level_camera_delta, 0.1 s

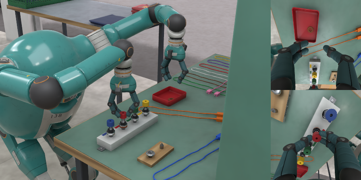R -41 605 1101, 0 100 0, -99 0 14, 17, tips 0 -17 145, 12 17 146, -12 17 146. L 161 578 1347, 0 100 0, 76 0 -65, 40, tips 0 29 145, 12 -28 146, -12 -28 146. Base. Camera 704, 0 42 91, 100 0 0

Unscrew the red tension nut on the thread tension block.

R500498500500446499485t500514494i500488496m500489496 L500500500500500500501t500500500i500501500m500501500 B500500500
